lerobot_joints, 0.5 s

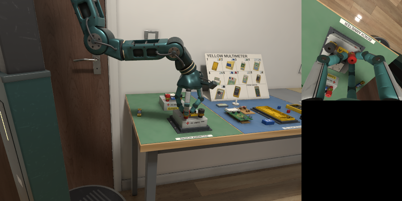R joints 60 11 84 17 -57 153, 318 -360 85, 1 -1 -100, -79 61 -1, 25, tips 0 -21 152, 18 10 152, -18 11 152. Torso joints 826. Base. Camera -276 -637 352, 74 58 -34, 62 -78 3
{"j1.pos": 60.0, "j2.pos": 10.8, "j3.pos": 83.7, "j4.pos": 17.1, "j5.pos": -57.2, "j6.pos": 152.9, "grip.pos": 17, "thumb_x.pos": 0.0, "thumb_y.pos": -21.3, "thumb_z.pos": 151.7, "index_x.pos": 17.8, "index_y.pos": 10.3, "index_z.pos": 151.7, "middle_x.pos": -18.3, "middle_y.pos": 10.6, "middle_z.pos": 152.1, "t1.pos": 825.8, "forward.pos": 0.0, "left.pos": 0.0, "turn_left.pos": 0.0}

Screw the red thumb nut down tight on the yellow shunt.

{"j1.pos": 63.9, "j2.pos": 14.5, "j3.pos": 78.4, "j4.pos": 33.1, "j5.pos": -69.4, "j6.pos": 121.6, "grip.pos": 19, "thumb_x.pos": 0.0, "thumb_y.pos": -22.1, "thumb_z.pos": 152.6, "index_x.pos": 19.1, "index_y.pos": 11.5, "index_z.pos": 152.2, "middle_x.pos": -19.5, "middle_y.pos": 11.7, "middle_z.pos": 152.5, "t1.pos": 825.8, "forward.pos": 0.0, "left.pos": 0.0, "turn_left.pos": 0.0}
